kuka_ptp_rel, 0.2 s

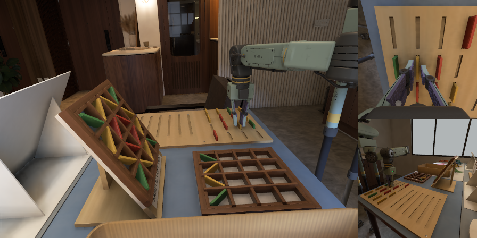R joints -34 101 87 128 79 86 15, 549 -192 24, -1 0 -100, 95 -31 -1, 15. Torso joints 589. Base. Camera 1001 452 354, -28 -88 -38, -94 33 -5

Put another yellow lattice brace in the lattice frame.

PTP_REL {A1 0.01, A2 -0.01, A3 0.18, A4 0.20, A5 0.35, A6 -0.17, A7 -0.33}
GRIP(0.2)
